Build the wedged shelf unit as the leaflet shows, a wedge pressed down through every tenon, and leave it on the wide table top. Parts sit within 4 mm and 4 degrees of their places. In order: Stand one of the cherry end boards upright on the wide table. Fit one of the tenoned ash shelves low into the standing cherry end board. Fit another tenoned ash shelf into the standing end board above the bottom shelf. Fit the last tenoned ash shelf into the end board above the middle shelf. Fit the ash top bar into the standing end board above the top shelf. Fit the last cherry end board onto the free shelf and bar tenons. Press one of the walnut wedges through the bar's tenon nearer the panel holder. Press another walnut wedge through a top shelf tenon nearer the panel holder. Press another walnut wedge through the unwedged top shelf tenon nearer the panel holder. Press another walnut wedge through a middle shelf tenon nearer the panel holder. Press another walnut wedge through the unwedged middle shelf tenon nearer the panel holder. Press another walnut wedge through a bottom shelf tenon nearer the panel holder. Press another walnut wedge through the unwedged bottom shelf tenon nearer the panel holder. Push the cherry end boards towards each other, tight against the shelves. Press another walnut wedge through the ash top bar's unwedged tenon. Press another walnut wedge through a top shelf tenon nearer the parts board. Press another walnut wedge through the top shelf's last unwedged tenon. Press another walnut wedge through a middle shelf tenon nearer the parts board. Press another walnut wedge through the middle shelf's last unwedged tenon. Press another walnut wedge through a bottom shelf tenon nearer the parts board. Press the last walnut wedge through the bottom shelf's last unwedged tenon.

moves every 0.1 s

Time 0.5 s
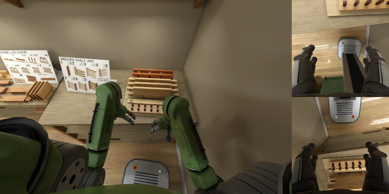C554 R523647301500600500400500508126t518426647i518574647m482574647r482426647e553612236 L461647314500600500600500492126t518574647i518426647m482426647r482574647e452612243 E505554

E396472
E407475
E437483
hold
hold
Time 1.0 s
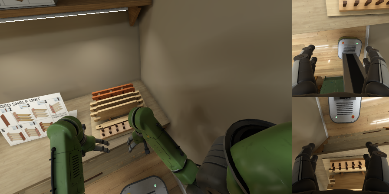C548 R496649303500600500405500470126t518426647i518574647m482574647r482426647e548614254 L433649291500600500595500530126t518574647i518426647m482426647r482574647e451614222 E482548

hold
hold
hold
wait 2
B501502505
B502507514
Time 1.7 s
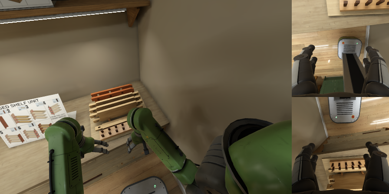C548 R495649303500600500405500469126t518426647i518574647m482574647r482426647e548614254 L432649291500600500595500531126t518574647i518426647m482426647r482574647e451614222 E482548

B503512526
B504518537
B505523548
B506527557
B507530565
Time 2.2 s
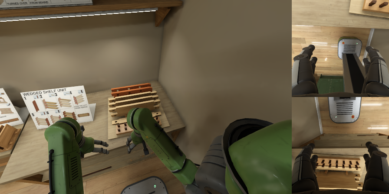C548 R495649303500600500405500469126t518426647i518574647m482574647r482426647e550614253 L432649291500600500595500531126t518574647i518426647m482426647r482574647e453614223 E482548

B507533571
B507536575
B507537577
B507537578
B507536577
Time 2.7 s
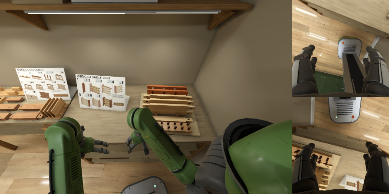C548 R496649303500600500405500469126t518426647i518574647m482574647r482426647e551614253 L433649290500600500595500531126t518574647i518426647m482426647r482574647e454614223 E482548

B507535574
L501499499 B507532568
B506529562
B506525554
B505520544
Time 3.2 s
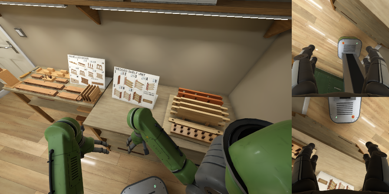C548 R496649303500600500405500469126t518426647i518574647m482574647r482426647e551614254 L433649291500600500595500531126t518574647i518426647m482426647r482574647e454614222 E482548

B504515533
B502510522
B501505510
hold
hold
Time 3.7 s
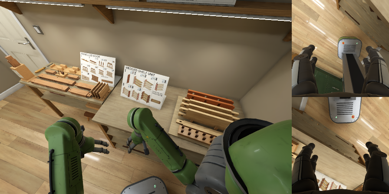C548 R496649303500600500405500469126t518426647i518574647m482574647r482426647e548614255 L433649291500600500595500531126t518574647i518426647m482426647r482574647e452614222 E482548

hold
hold
hold
hold
R500504499e500504500 L500504499e500504500
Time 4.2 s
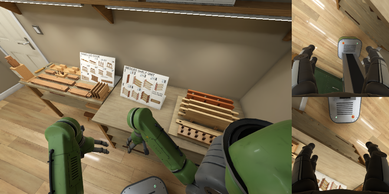C548 R495649303500600500405500469126t518426647i518574647m482574647r482426647e548614254 L433649291500600500595500531126t518574647i518426647m482426647r482574647e452614222 E482548

R501511499e500512500 L501511499e500512500
R501519500e500519500 L501518500e500519500
R500522500e500522500 L500522500e500522500
R500521500e500521500 L500521500e500521500
R500516499e500517500 L500516499e500517500
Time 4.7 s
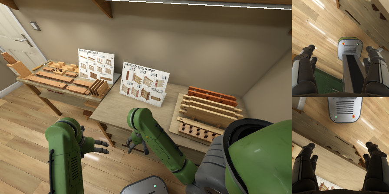C548 R495650303500600500405500469126t518426647i518574647m482574647r482426647e548614254 L432649291500600500595500531126t518574647i518426647m482426647r482574647e451614222 E482548

R500508499 L500508499
hold
hold
hold
hold
R505499510503498498500t500505500i500495500m500495500r500505500 L491498504501501505500t500495500i500505500m500505500r500495500
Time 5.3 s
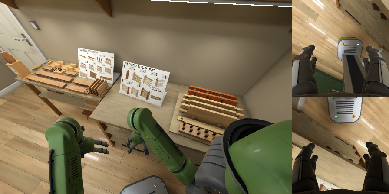C548 R495650303500600500405500469126t518426647i518574647m482574647r482426647e548615255 L432649291500600500595500531126t518574647i518426647m482426647r482574647e451615222 E482548

R511498522506496496500t500510500i500490500m500490500r500510500 L479495510501501510500t500489500i500511500m500511500r500489500
R520496538511493492500t500512500i500489500m500489500r500511500e492507507 L463491518503502518500t500488500i500512500m500512500r500488500e498499508
R528495551515490489500t500510500i500489500m500489500r500511500 L450486526504503525500t500490500i500511500m500511500r500489500
R533491558516489486500t500507500i500489500m500489500r500511500 L446478532505504528500t500493500i500511500m500511500r500489500
R537488559516488484500t500505500i500489500m500489500r500511500 L446471534506504529500t500495500i500511500m500511500r500489500
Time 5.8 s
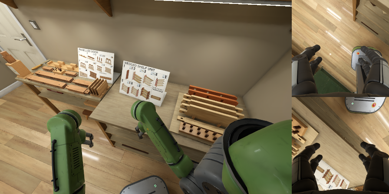C548 R507646325514597521412522458102t518441647i518559647m482559647r482442647e544617258 L411642302466594506591531528102t518559647i518442647m482442647r482558647e449615230 E482548

R540484557516488482500t500505500i500489500m500489500r500511500 L450465535508504529500t500495500i500511500m500511500r500489500
R542480555515489481500t500506500i500489500m500489500r500511500 L455459536508504528500t500494500i500511500m500511500r500489500
R543475551513490479500t500507500i500489500m500489500r500511500 L461454536509505527500t500493500i500511500m500511500r500489500
R545472548512490477500t500508500i500489500m500489500r500511500 L466450536509506527500t500492500i500511500m500511500r500489500
R546469545511490476500t500509500i500489500m500489500r500511500 L472446536510506527500t500491500i500512500m500512500r500488500
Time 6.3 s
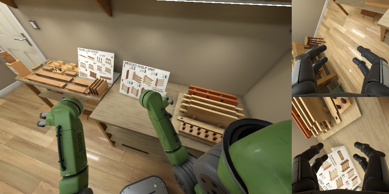C548 R531635355539579547437560451076t518450647i518542647m482542647r482458647e540619265 L386620322427565521568568528076t518550647i518458647m482458647r482542647e446618243 E482548

R546466542509491474500t500509500i500488500m500488500r500512500 L477443536510506526500t500491500i500512500m500512500r500488500
R547462540508492473500t500509500i500488500m500488500r500512500 L482440535510506525500t500491500i500512500m500512500r500488500
R547460537506492472500t500509500i500487500m500487500r500513500 L488439535510507524500t500491500i500505500m500505500r500495500
R547457533504493470500t500512500i500493500m500493500r500507500 L494437534510508524500t500488500i500506500m500506500r500494500
R547455529503494469500t500512500i500494500m500494500r500506500 L499436533510508524500t500488500
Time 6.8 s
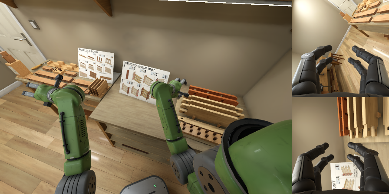C548 R554617375560551561476585452048t518463647i518527647m482527647r482473647e539620273 L377590339411527536540585535050t518537647i518471647m482471647r482529647e445617255 E482548

R547452526501495468500t500513500i500496500m500496500r500504500 L505436531510509523500t500497499i500508498m500508498r500492498
R546450524499496466500t500504499i500492498m500492498r500508498 L509436530510509522500t500488496i500521493m500521493r500479493
R545447521498498465500t500512496i500479493m500479493r500521493 L514436528509510522500t500496499i500504499m500504499r500496499
R544445518496499463500t500502499i500498499m500498499r500502499 L519436527508511522500t500488498i500511497m500511497r500489497
R542444516493500461500t500510498i500491497m500491497r500509497 L524437526508511522500t500503502i500488504m500488504r500512504
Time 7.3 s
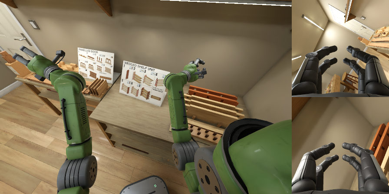C548 R579589389575511565532581450017t518479645i518512644m482512644r482488644e541619281 L381555357415484551510589545023t518523645i518484644m482484644r482516644e444612266 E482548

R540444514491501460500t500498502i500511503m500511503r500489503 L528439525508511522500
R538444512489503459500 L533440523508512522500
R536446510488505458500 L537442521507513522500
R532450508486506458500 L541444519506513522500
R529454506484507459500 L544447518505513522500
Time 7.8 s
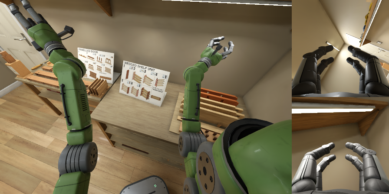C548 R600559396570468564571527435026t518479647i518521646m482521646r482479646e548614289 L398522370441448561487581557036t518526647i518474647m482474647r482526647e443605276 E482548

R527458505483508460500 L548451516504513523500
R525463505483509460500 L552455514503514524500e499485516
R519471506482509461500 L556465513501515525500
R511478508481508462500 L559475510500516526500
R496486511481506462500 L563489507498516528500
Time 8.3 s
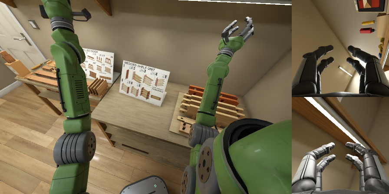C548 R612538401545445570548449429027t518478647i518522646m482521646r482479646e558607293 L430497380489428568468568566036t518526647i518474647m482474647r482526647e444592278 E482548

R483493513481503463500 L563501504495516529500e501468483
R484499509487501475500 L542507503495512520500e499484494
R492500503 L515506502e499494499
L502503501499502502500e499498501
L499500499e499498501
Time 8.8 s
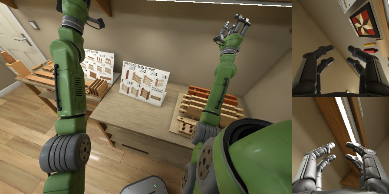C548 R607538406528445579522424439027t518478647i518522646m482522646r482478646e561607295 L449499383519432571461561569036t518526647i518474647m482474647r482526647e444585274 E482548

hold
hold
hold
hold
R498498498 L499499498
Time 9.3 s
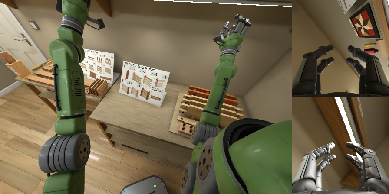C548 R607538406528445579523424439027t518478647i518522646m482522646r482478646e561608295 L449500382520433571461561569036t518526647i518474647m482474647r482526647e444585274 E482548

R498497497 L498498497
hold
R499498497
hold
hold
R486505506492500483500 L525512500496506513500e499497500
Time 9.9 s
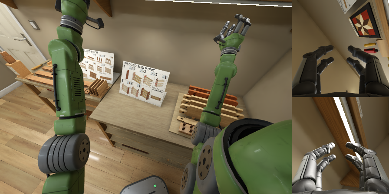C548 R607538406528445579523424439027t518478647i518522646m482522646r482478646e561607294 L449499382520433571461561569036t518526647i518474647m482474647r482526647e444585274 E482548

R473511514484500467500e503503503 L550525503491512526500e499499505
R470518515481500460500e507504505 L556537503487514531500
R471523513481500459500e507503505 L549546502484513532500
R474530510482499459500e507502504 L539555499482512533500
R476533507483497459500 L529560496481510533500
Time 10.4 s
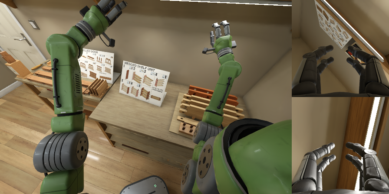C548 R592549414496466594464413466027t518478647i518522646m482522646r482478646e563609295 L476521384562473573445552566036t518526647i518474647m482474647r482526647e444580273 E482548

R481539503482496459500 L516565493479508533500
R485542500482495459500 L505567492478505533500
R490545496483493459500 L492565490478503533500
R494548492483491459500 L481563487478501533500
R500549487482490460500 L470558484479498533500
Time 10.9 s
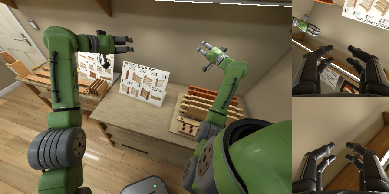C548 R584575414475508596413455481027t518478647i518522646m482522646r482478646e566609296 L477559380564541565423536553036t518526647i518474647m482474647r482526647e444576274 E482548

R504550482481489461500 L461552482480496533500
R509550476481487462500 L453544480481495532500
R514549471481485463500 L452534481483494529500
R519546467480483464500 L462523485487495522500
R523544463478482465500 L474512489492497515500
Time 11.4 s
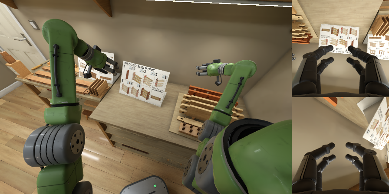C548 R591603401476557578408513462027t518478647i518522646m482522646r482478646e569607297 L454582371525583549408505538036t518526647i518474647m482474647r482526647e445572275 E482548

R528540457477481467500 L487505494496499508500
R531535453476479469500
R534529449475478471500
R536523449475479473500
R535519459477481477500
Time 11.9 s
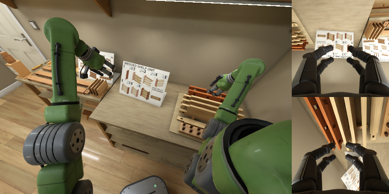C548 R607621377494590544441532426027t518478647i518522646m482522646r482478646e572604296 L450583370518587546407500537036t518526647i518474647m482474647r482526647e445571276 E482548

R531518476480484483500
R526518503487491490500
R521520527494496495500
R518521540
R516520542
